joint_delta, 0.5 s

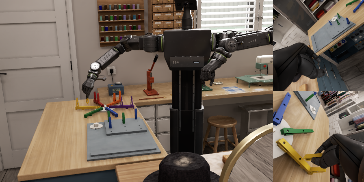R joints 90 146 -121 100 137 -28 -99, 105 -628 87, 14 -31 -94, 99 13 10, 2, tips 14 28 104, 14 48 105, 5 38 53, -8 35 47, -18 35 43. L joints 106 56 -106 127 89 -46 10, 422 98 246, 0 0 -100, -47 88 0, 12, tips 13 -22 105, 12 -57 106, 6 -37 62, -9 -33 56, -18 -33 50. Torso joints 873. Base. Camera 1788 1 557, -95 -17 -24, -17 98 -4

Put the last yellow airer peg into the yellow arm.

R522492468491478526493498t502512496i501488495m500499501r500500500l500500500 L500499500500500500501499t500500500i500500500m500500500r500500500l500500500 B500500500
